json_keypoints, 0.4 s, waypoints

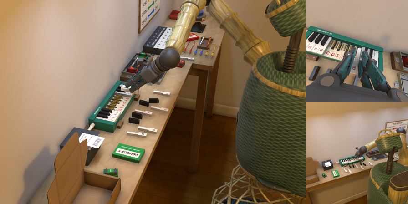R 678 -32 113, 72 -2 -69, -2 -100 0, 18. Camera 240 1367 973, 20 -82 -54, -97 -25 3
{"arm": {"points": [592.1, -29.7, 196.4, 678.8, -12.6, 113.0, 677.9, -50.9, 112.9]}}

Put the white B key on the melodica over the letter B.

{"arm": {"points": [629.0, -43.9, 178.0, 716.3, -32.0, 95.2, 715.5, -60.6, 95.2]}}
